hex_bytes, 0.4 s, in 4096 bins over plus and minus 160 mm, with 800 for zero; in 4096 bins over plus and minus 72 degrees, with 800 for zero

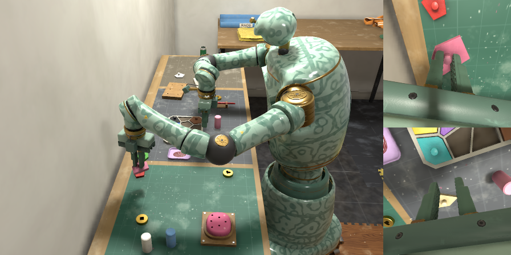R 48 756 1197, -2 100 0, 17 0 99, 25. L -185 743 917, -1 100 0, 94 1 -35, 12. Camera 847, 0 55 84, 100 1 0

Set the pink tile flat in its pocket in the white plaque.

4D66E692180C7FA834C6CD627F87E87FE80356DFFF
